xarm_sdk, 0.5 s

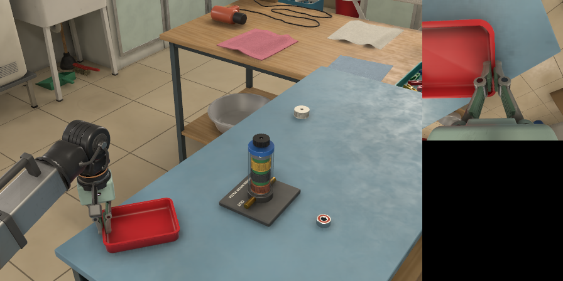R 712 101 24, 0 0 -100, -79 61 0, 2. Base. Camera 219 -646 788, 64 55 -54, 63 -77 -4
arm.set_servo_cartesian([711.7, 101.0, 24.5, -179.9, -0.1, -127.4])
arm.set_gripper_position(19)
base.move(0.0, 0.0, 0.0)

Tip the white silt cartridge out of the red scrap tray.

arm.set_servo_cartesian([711.8, 154.5, 24.5, -179.9, -0.1, -127.4])
arm.set_gripper_position(0)
base.move(0.0, 0.1, 0.0)
